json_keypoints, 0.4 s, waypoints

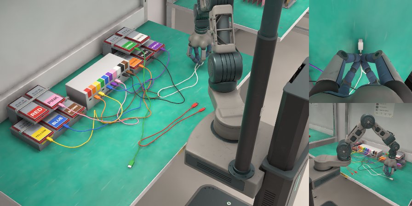R 437 -404 44, 0 0 -100, -77 64 0, 8, tips 0 -13 155, 13 0 155, 0 15 156, -13 0 156. Base. Camera -368 1107 1201, 44 -63 -64, -82 -58 0
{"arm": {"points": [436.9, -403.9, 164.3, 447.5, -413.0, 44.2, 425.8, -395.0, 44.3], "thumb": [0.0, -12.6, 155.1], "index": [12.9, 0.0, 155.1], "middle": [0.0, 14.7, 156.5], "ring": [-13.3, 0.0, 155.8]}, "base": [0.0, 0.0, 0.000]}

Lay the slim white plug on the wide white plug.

{"arm": {"points": [439.2, -425.4, 151.1, 446.7, -431.8, 31.1, 431.2, -419.2, 31.2], "thumb": [0.0, -6.2, 151.9], "index": [0.5, 0.0, 148.1], "middle": [0.0, -0.9, 147.4], "ring": [0.0, 0.0, 148.4]}, "base": [0.1, 0.0, 0.000]}
